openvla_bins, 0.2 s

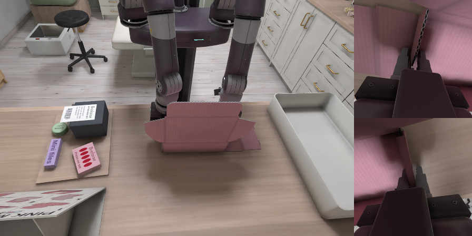R -56 45 745, -14 66 74, -99 -6 -14, 16. L 169 57 768, -4 74 67, -100 0 -6, 23. Base. Camera 1446, 5 -65 -76

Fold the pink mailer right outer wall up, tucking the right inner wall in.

128 128 128 128 128 128 27 128 128 128 128 128 128 85 128 128 128
